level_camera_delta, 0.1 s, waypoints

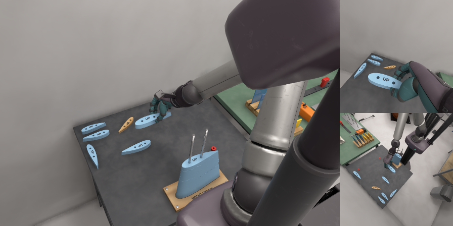R -20 774 751, -32 94 -13, -39 0 92, 22, tips 15 27 124, 23 64 125, 6 64 125, -10 42 56, -22 41 51. Base. Camera 1041, 3 71 71, 100 -4 0

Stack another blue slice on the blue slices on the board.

R567412459500507500486t502521493i499489496m500490496r500500500l500500500 B500499500
